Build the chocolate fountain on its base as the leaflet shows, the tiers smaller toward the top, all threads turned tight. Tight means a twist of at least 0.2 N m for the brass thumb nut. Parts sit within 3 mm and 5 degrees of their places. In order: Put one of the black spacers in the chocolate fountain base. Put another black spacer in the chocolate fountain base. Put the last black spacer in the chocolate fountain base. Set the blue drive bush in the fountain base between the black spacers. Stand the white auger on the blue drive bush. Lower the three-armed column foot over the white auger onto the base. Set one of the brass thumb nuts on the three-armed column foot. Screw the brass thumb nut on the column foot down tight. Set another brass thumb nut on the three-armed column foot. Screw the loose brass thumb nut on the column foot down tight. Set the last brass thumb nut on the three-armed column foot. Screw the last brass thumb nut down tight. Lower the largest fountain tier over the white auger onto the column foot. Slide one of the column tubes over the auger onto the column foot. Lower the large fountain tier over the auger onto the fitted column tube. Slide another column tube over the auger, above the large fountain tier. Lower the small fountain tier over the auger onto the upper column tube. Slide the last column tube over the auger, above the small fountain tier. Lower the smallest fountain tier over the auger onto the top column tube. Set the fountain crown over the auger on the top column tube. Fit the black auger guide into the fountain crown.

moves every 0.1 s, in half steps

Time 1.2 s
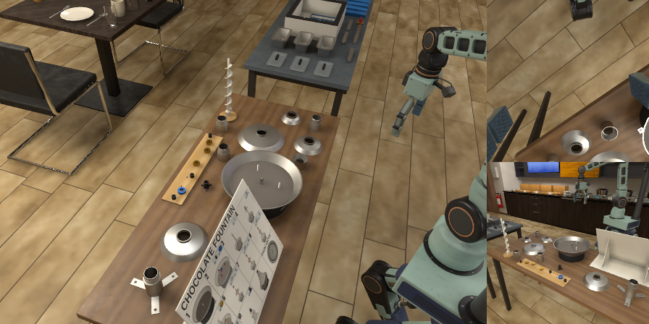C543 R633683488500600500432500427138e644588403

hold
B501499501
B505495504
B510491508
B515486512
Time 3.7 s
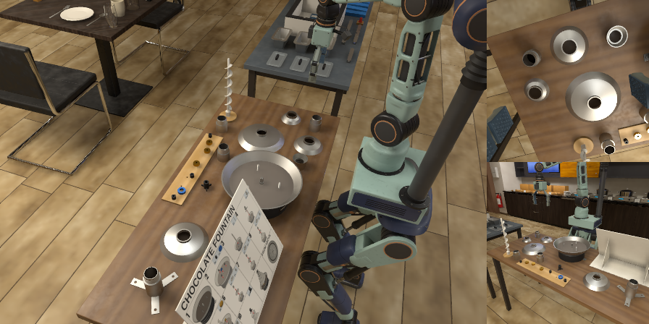C543 R573683563500600500465500406138e615588489

B504497503
hold
hold
hold
hold
hold
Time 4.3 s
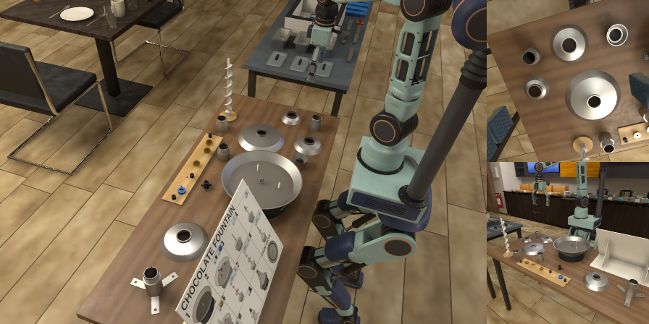C543 R572683563500600500465500406138e614588490

R494490500500500500460
R486482499500500500460
R463492500500500500460
R440508501500500500460
R420526502500500500460
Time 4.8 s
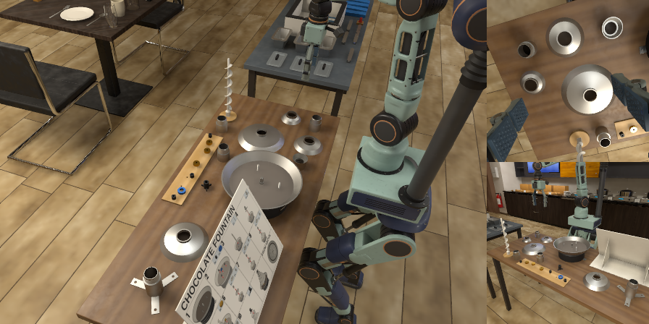C543 R564681563500600500465500406099e611589492

R412538502500500500460
R406548501500500500460
R406550501500500500462
R409552501
R411554500
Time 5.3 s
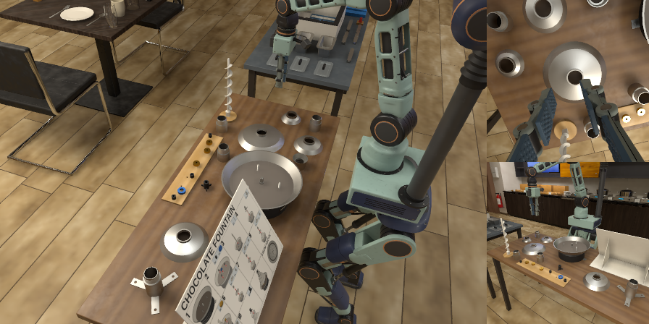C543 R539694564501600500465500406033e595594503

R412554502
R412556502
R412558502
R415558502
R416558501
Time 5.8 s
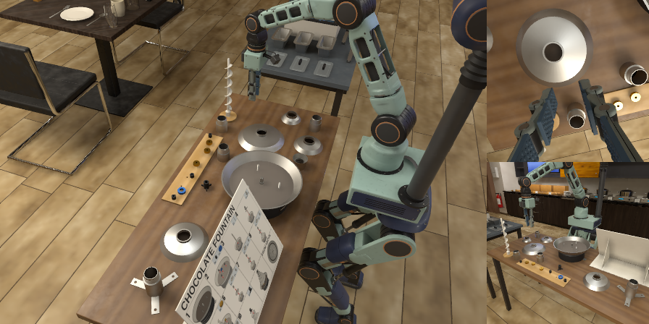C543 R515710565501600500465500406032e576605512

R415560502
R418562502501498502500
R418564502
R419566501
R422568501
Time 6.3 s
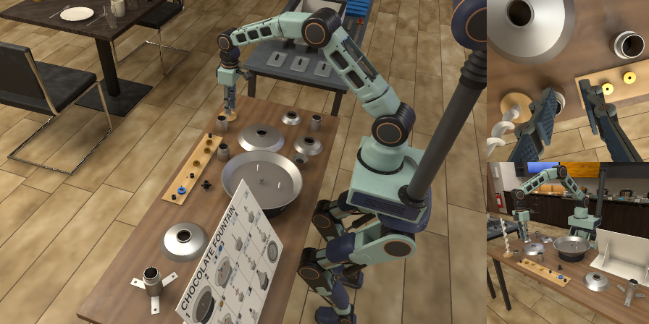C543 R492727565502600500466500406032e558624519

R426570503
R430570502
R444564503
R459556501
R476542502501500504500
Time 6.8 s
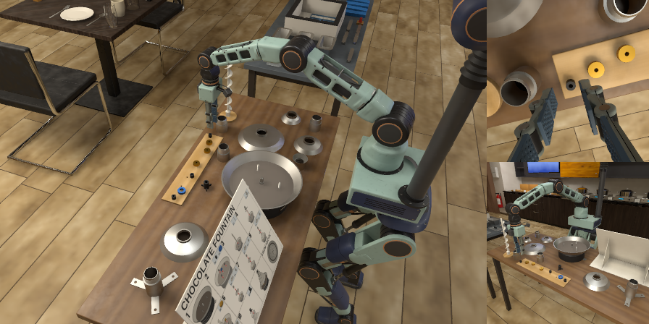C543 R477744565502600500466500406032e545646522

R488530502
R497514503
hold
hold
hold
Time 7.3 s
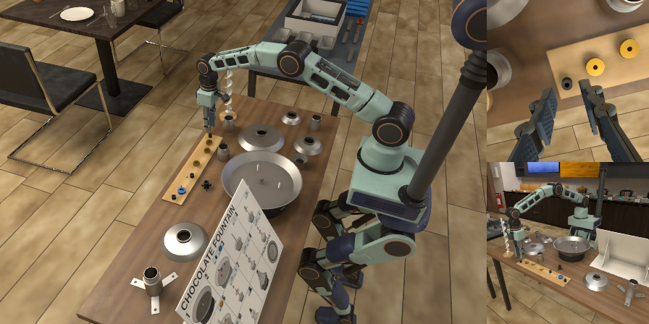C543 R474750566500600500466500406032e544649522

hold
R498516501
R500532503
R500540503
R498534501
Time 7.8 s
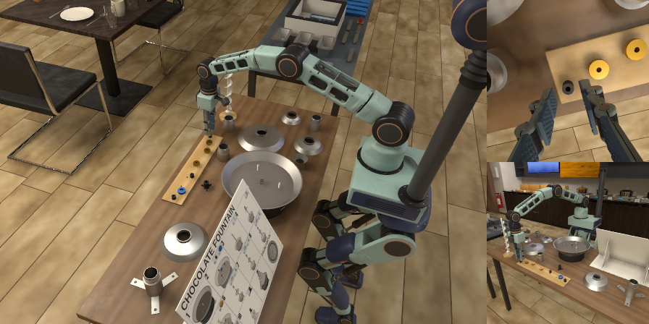C543 R474755566500600500466500406032e544652523

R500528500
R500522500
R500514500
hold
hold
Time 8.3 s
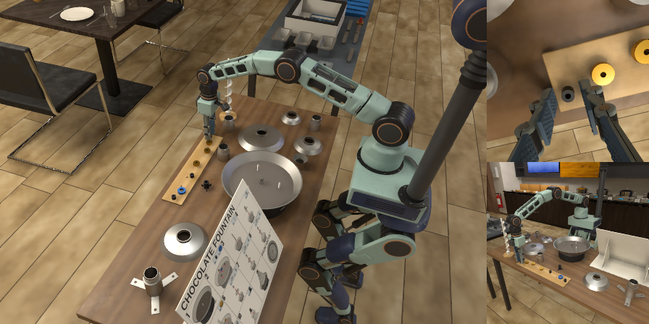C543 R474760566500600500466500406032e543655524

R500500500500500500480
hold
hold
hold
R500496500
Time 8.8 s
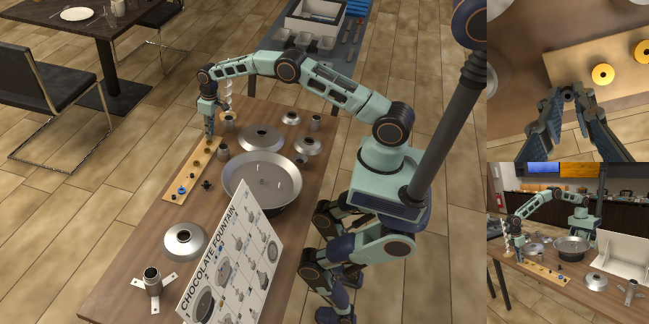C543 R474760566500600500466500406016e543655524

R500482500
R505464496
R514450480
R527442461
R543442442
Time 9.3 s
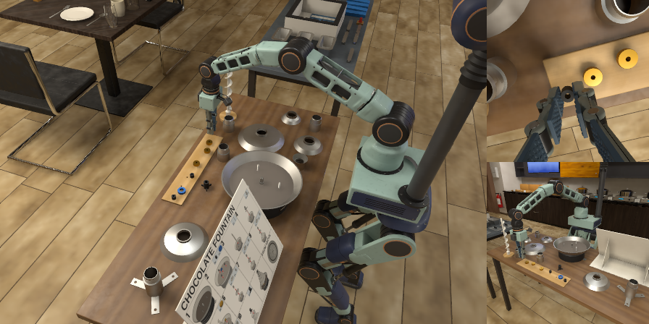C543 R477750562499600500466500406016e546643520

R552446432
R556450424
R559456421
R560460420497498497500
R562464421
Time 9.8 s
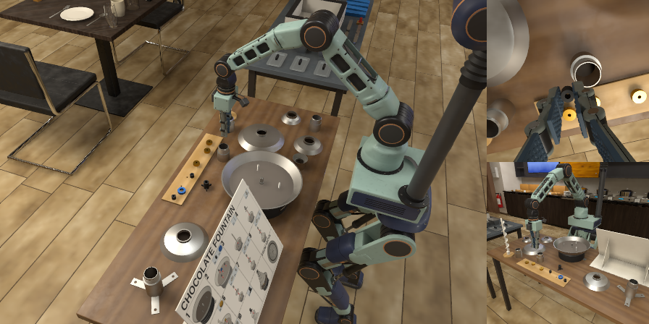C543 R492737541499600501466500406016e558617508

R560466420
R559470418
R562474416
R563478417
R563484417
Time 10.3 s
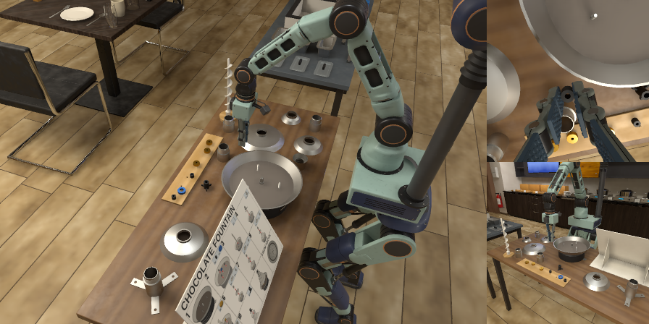C543 R509729518499600500466500406016e573602495

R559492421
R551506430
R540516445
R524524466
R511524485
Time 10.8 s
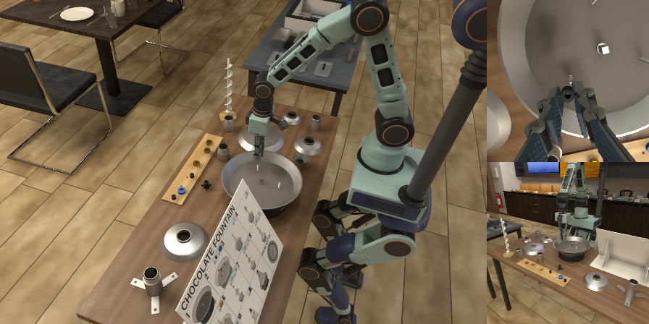C543 R521731501500600500466500406016e580597488

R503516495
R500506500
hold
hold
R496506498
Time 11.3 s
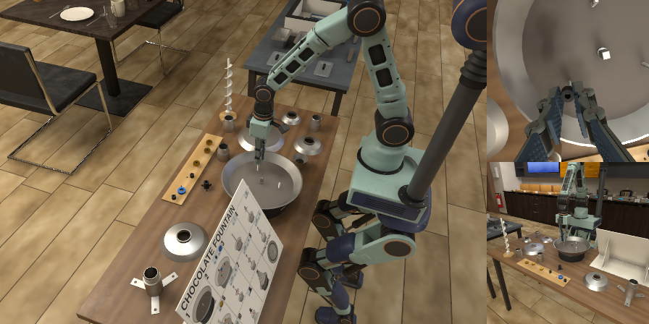C543 R521733501500600499466500406016e579598488

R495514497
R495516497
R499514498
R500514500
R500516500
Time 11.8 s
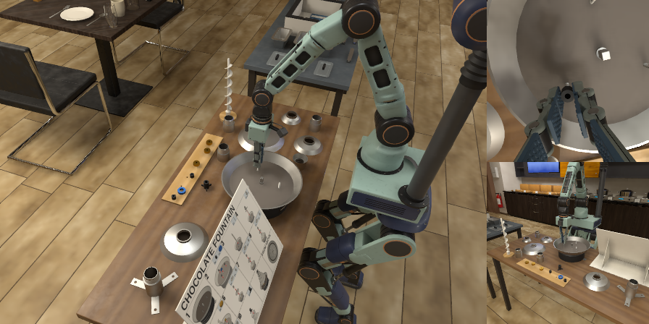C543 R521737500500600500467500406016e576599489

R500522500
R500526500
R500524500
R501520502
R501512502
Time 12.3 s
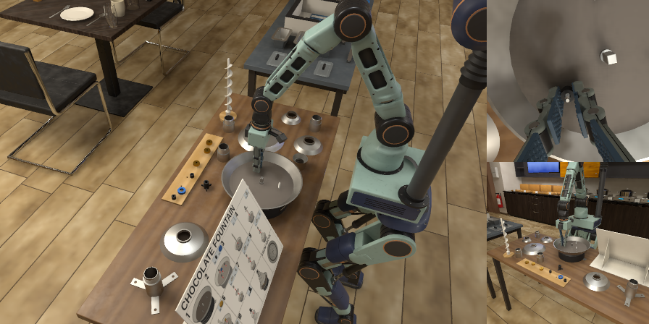C543 R521743500500600500467500406016e571602490

hold
hold
R500500500500500500516
hold
hold
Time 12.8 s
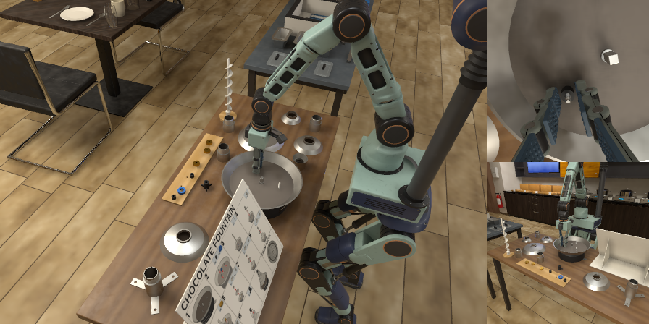C543 R521744500500600500467500406023e571602490

hold
hold
hold
R497490500
R492474499
R470460502
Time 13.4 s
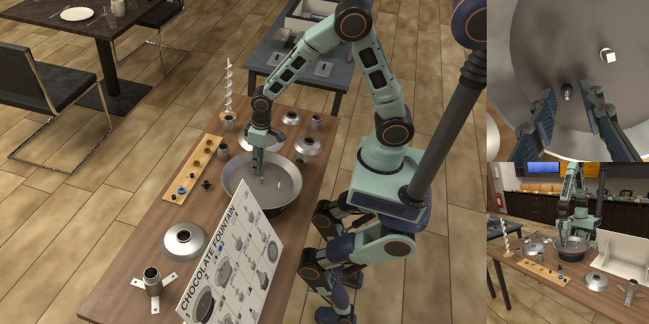C543 R520741500500600500466499406032e573601489

R441454505502498499500
R417460508502494499500
R402470508500494500500
R392478508500494500500
R390486510500494500500
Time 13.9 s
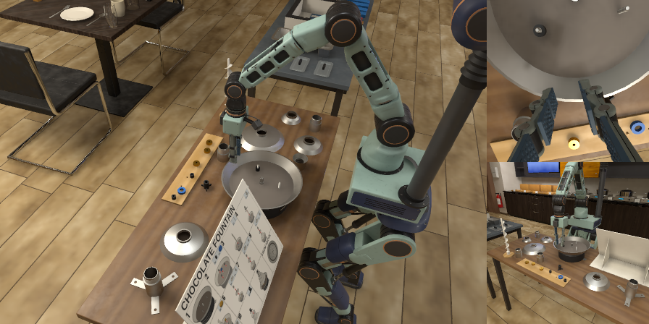C543 R497731503501600500471500404032e565607490

R390498510500494503500
R390508510500494503500
R393524510501494502500
R400544509500494503500
R419558506500494503500
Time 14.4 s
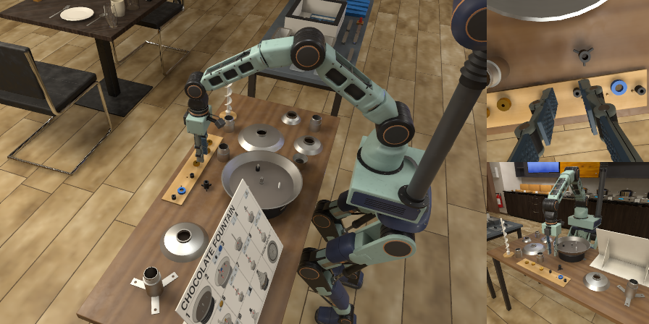C543 R470734505501600500476501403032e545628493

R446564504500496503500
R470560502
R486546502501498504500
R494528502
R497510500
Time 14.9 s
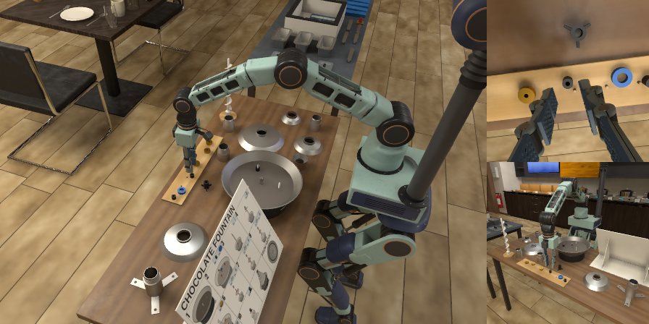C543 R460749506500600500479500402032e538641494

hold
R500500500500500500500
hold
hold
R501516502
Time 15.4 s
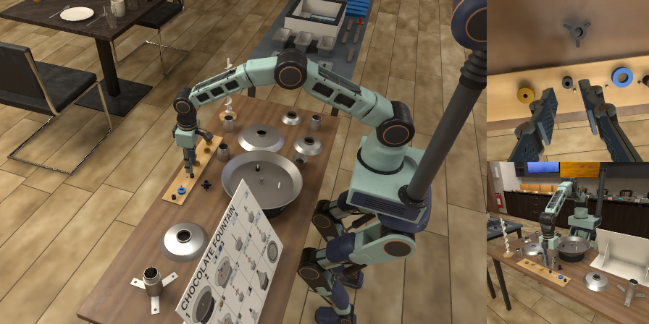C543 R460749506500600500479500402032e538641494

R501534502
R501540502
R500534500
R500528500
R499524498
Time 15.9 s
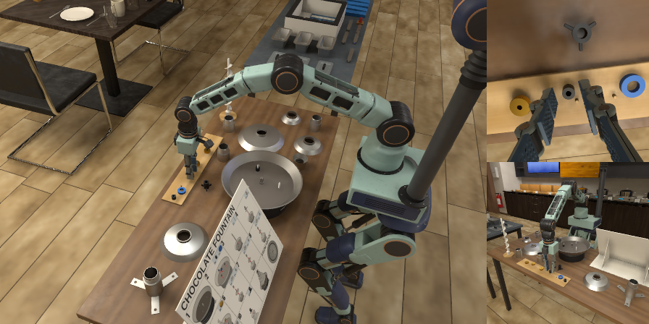C543 R460759506500600500479500402032e536646494

R500514500
hold
hold
hold
R500498500500500500481
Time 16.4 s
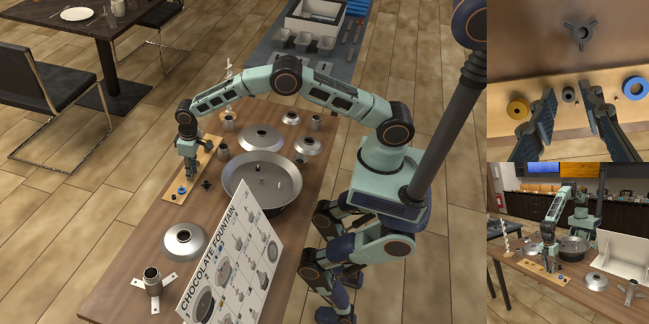C543 R460760506500600500479500402032e535647494

hold
R500500500
hold
R500498500
R500482500
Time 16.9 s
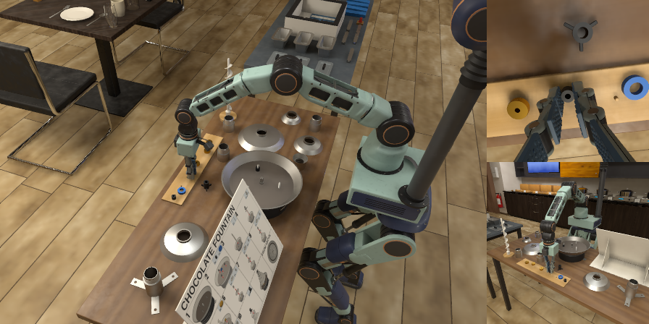C543 R460760506500600500479500402015e536647494

R502462499500500500497
R512438492
R525424484
R545422472
R558430463
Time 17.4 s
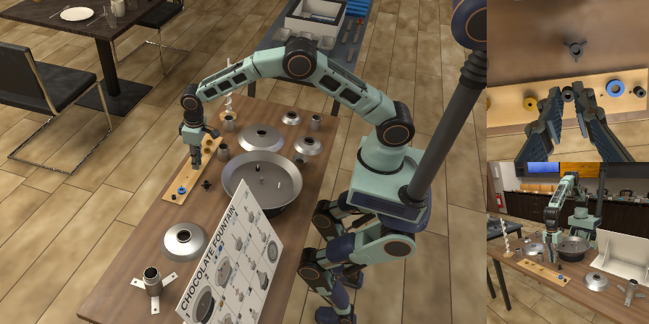C543 R465744503500600500479500402015e543632492

R567440458
R574450455
R580458452
R581464450
R581472450
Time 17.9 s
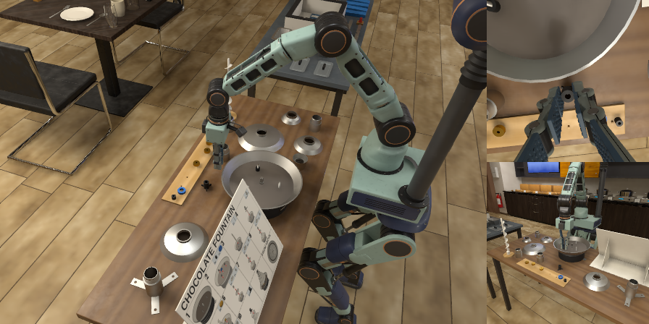C543 R486730490499600500479500402015e559611485

R583480450
R583490450
R579500451
R567512458
R552522469
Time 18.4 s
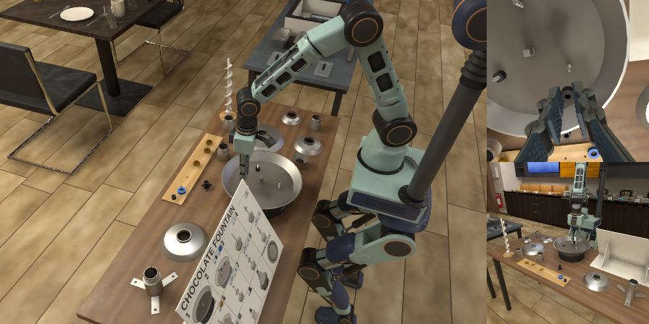C543 R507728477499600500479500402015e574600480

R531528481
R515526493
R503514497
R500504500
hold
R500500500
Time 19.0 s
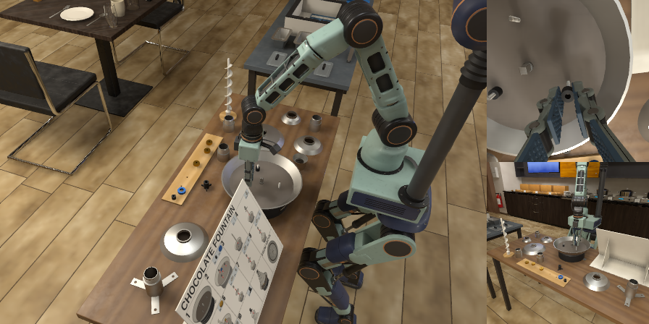C543 R511733474500600500479500402015e573601479

R500502500
R500510500
R497516500
R497518500
R500518500
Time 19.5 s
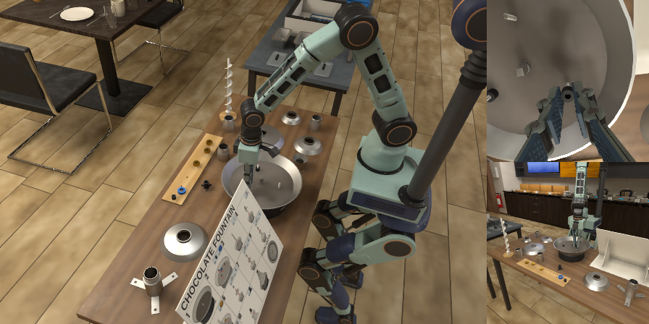C543 R511737474500600500479500402015e571602479

R502522499
R500528500
R500530500
R500526500
R500516500
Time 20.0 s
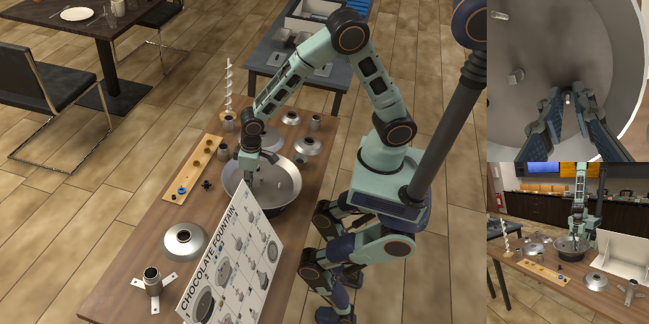C543 R511743474500600500479500402015e567605478

hold
hold
R500500500
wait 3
R500500500500500500517
hold
hold
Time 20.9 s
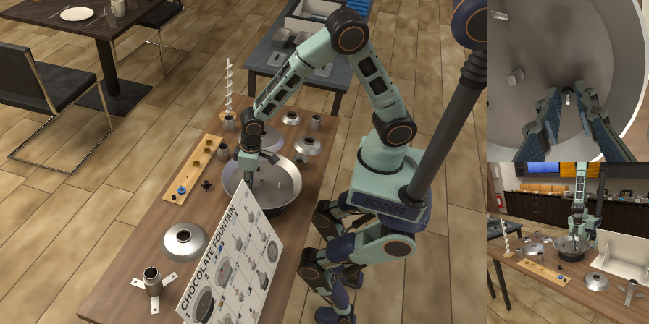C543 R511744474500600500479500402025e566605478

hold
R500494500
R497476500500498500500
R490458501500494500500
R471448503501484502500
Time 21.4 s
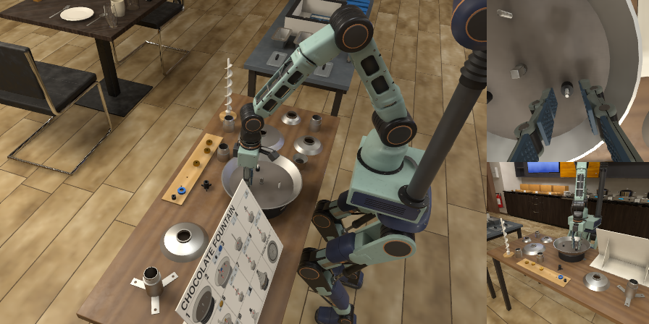C543 R510739474500600500481500402032e569603479

R454452505501474502500
R444464506500468503500
R441480505498466504500
R439490505498464504500
R439496505500464503500
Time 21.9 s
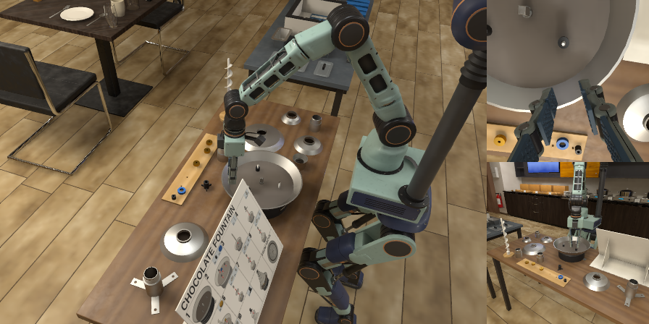C543 R497730475497600500507500400032e566605482

R437500506500464506500
R436504505500464506500
R439508505498464504500
R439510505497466505500
R437512506497466505500
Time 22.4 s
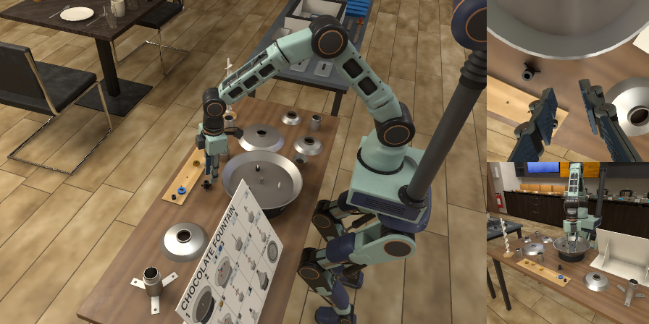C543 R480731477495600497541500409032e556614487

R439514505497464505500
R440518504497464505500
R441520505498466504500
R443522504498466504500
R443526504497464505500
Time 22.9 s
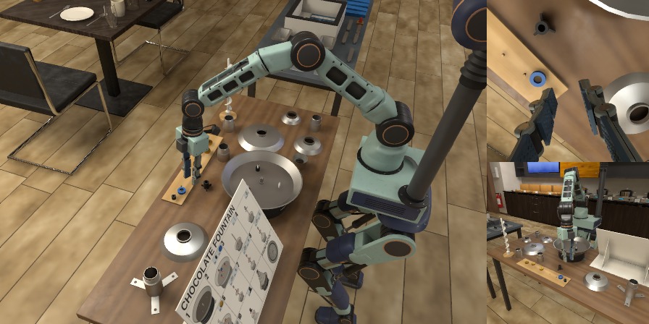C543 R462736479493599492571499430032e545628492

R443528504495464504500
R447534503495468504500
R452542502497472503500
R460542503497480503500
R476536500500490503500
